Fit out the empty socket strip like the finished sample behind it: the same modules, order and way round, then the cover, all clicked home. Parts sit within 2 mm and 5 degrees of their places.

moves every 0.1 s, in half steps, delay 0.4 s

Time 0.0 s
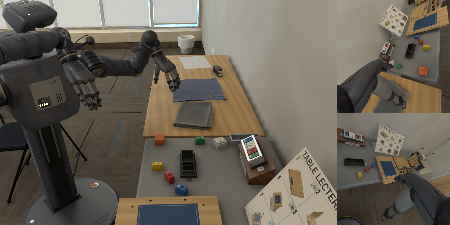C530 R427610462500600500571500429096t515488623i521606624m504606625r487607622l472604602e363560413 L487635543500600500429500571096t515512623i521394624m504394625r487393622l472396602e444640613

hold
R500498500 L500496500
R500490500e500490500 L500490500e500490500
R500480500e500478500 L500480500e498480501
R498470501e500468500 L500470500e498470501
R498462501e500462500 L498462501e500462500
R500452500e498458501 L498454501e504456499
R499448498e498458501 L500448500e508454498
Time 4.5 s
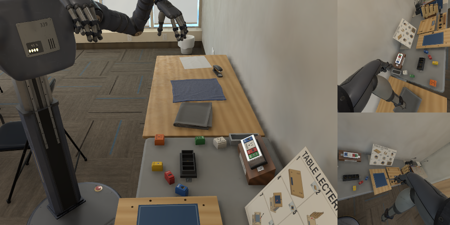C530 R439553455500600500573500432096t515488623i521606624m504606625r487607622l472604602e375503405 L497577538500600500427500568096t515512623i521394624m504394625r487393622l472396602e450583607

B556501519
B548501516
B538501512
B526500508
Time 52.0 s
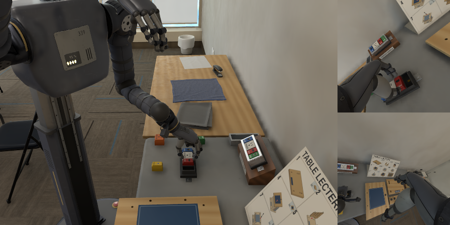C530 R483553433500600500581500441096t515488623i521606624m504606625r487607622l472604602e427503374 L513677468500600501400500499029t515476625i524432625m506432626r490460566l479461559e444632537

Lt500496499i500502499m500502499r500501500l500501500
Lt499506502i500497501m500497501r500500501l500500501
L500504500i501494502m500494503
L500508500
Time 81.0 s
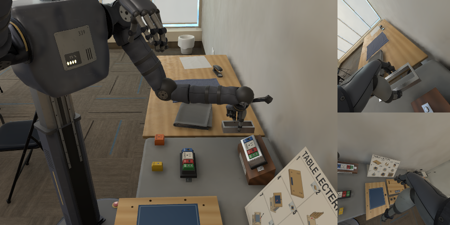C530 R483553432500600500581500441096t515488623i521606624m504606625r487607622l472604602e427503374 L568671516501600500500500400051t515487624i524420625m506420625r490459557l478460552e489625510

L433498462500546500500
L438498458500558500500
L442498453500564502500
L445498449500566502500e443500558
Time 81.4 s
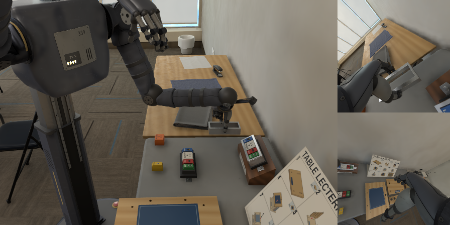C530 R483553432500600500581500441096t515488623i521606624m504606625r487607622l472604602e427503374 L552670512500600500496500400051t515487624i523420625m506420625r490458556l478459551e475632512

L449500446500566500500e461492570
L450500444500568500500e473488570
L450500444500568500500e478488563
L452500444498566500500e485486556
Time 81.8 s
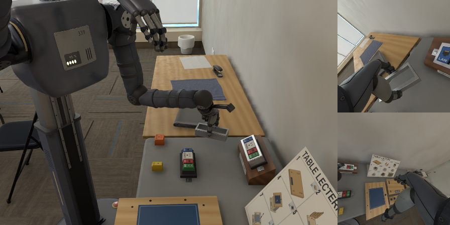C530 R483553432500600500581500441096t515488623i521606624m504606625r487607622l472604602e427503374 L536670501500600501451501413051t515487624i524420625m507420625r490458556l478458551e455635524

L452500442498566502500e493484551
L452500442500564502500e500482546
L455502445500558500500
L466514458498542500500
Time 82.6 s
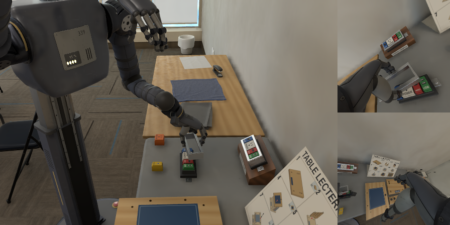C530 R483553432500600500581500441096t515488623i521606624m504606625r487607622l472604602e427503374 L516670478500600501401501487051t515487624i524420625m507420625r490458556l478458551e451629545

hold
L500502502
hold
L500500500
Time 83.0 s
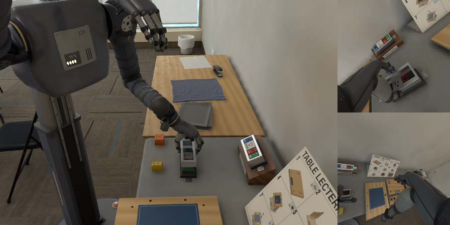C530 R483553432500600500581500441096t515488623i521606624m504606625r487607622l472604602e427503374 L513675474500600501400500500051t515487624i524420625m507420625r490458556l478458551e450629546

hold
hold
L500504500
L498508500
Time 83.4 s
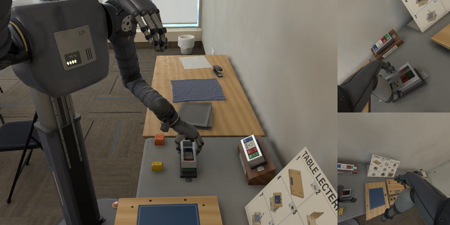C530 R483553432500600500581500441096t515488623i521606624m504606625r487607622l472604602e427503374 L513676474500600501400500500051t515487624i524420625m507420625r490458556l478458551e450629546

L498512500
L498514500
L500514498
L500514498
L500512500
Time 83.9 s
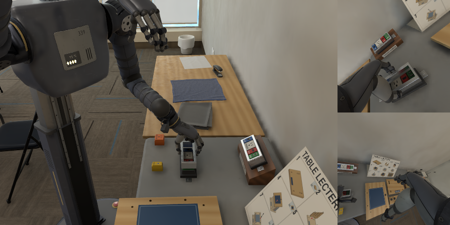C530 R483553432500600500581500441096t515488623i521606624m504606625r487607622l472604602e427503374 L513677474500600501400500500051t515487624i524420625m507420625r490458556l478458551e450629546

L500512500
hold
hold
hold
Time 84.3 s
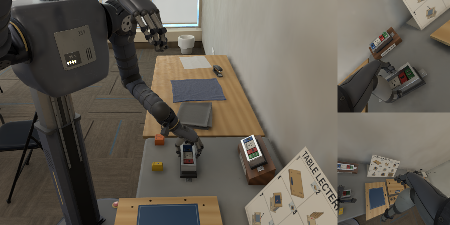C530 R483553432500600500581500441096t515488623i521606624m504606625r487607622l472604602e427503374 L513680474500600501400500500051t515487624i524420625m507420625r490458556l478458551e450629546

L500506500
L500516500
L500520500
L500518500
L500518500
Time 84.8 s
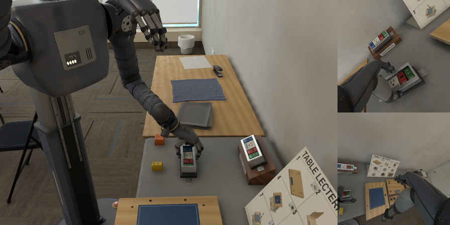C530 R483553432500600500581500441096t515488623i521606624m504606625r487607622l472604602e427503374 L513682474500600501400500500051t515487624i524420625m507420625r490458556l478459551e449629546

L498524500e504500501
L498526500t505455485i499522495m498523493r499499500
L498526502t505452484i498524495m499525492
L498526502t506451483i498525495
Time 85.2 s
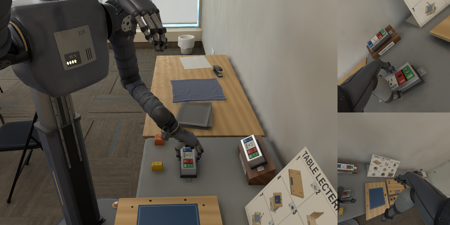C530 R482553432500600500581500441096t515488623i521606624m504606625r487607622l472604602e427503374 L513685474500600500400500500051t515487624i523421625m507421625r490458556l478458551e449629545

Lt506450482i498525494m500525492
L498518502
L498508502
L498502502
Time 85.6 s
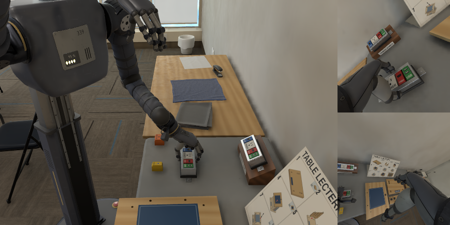C530 R482553433500600500581500441096t515488623i521606624m504606625r487607622l472604602e427503374 L513685474501600500400501499051t514488624i523422625m506421625r490457556l478458551e450629545

L498496502
L498494502
L498494500t505452483
Lt505453484i498524495m499524492
Lt504454485i498523495
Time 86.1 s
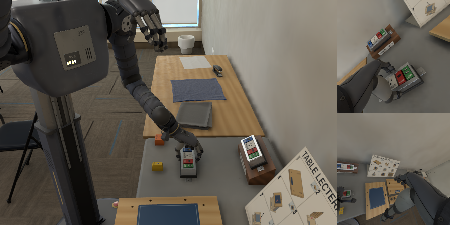C530 R483553432500600500581500441096t515488623i521606624m504606625r487607622l472604602e427503374 L513685474500600500400500500051t514487624i523421625m506421625r489457556l478458551e450629545

hold
Lt504455486m500523493
Lt503465492i499517497m500518495
Lt501488499i500506500m500506499
L498496500t500501500i500499500m499500500
L498494500t500502500i500498500m499498500
L498488500t500503500i500497500m499497500
L498470500t500504500i500497500m500497500
L494452501t500510500i499488500m501488500r500501502l501501504
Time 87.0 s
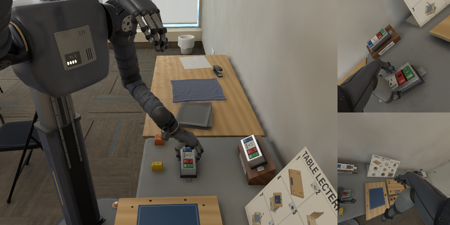C530 R483553432500600500581500441096t515488623i521606624m504606625r487607622l472604602e427503374 L513685474500600501400500500053t515488624i524420625m506420625r489457556l478458551e450629545

L480430501t500507500i500490500m501490500r500502506l500501503
L464416499t500504500i500496500m501495500r500501504l501502506e491496509
L447420499t500499500m500501500l500501503e485498508
L441434499r501502504l500500503
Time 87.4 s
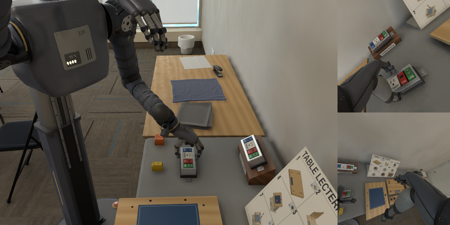C530 R483553432500600500581500441096t515488623i521606624m504606625r487607622l472604602e427503374 L513680474500600500400500500061t515492624i524416625m505416625r489457556l478459551e450629546

L447448499l500500502
L460460499
L474474499r500499502l501501502
L484486500
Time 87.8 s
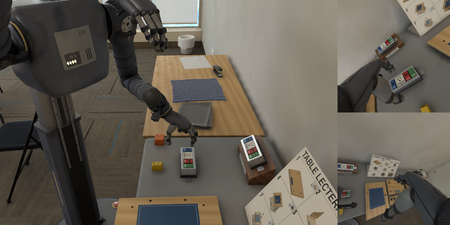C530 R483553433500600500581500441096t515488623i521606624m504606625r487607622l472604602e427503374 L502662474500600500400500500072t515497624i524410626m506409626r490459562l478460557e446628548

L492492499
hold
hold
hold
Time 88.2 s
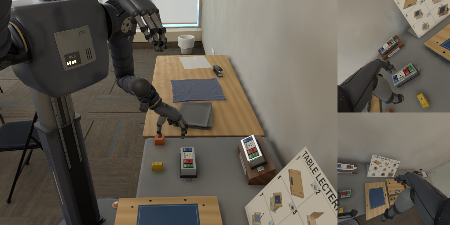C530 R483553432500600500581500441096t515488623i521606624m504606625r487607622l472604602e427503374 L496655474501600500400501499072t515497624i524410626m506410626r491460565l478461559e443628547

hold
hold
hold
hold
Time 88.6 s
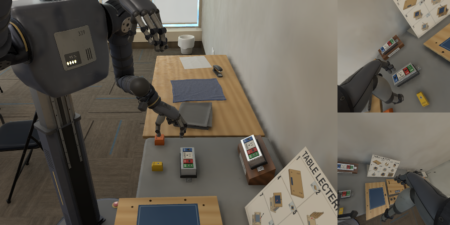C530 R483553432500600500581500441096t515488623i521606624m504606625r487607622l472604602e427503374 L495655474500600501400500500072t515497624i524410626m506410626r490460566l479461559e442628547

hold
hold
hold
hold
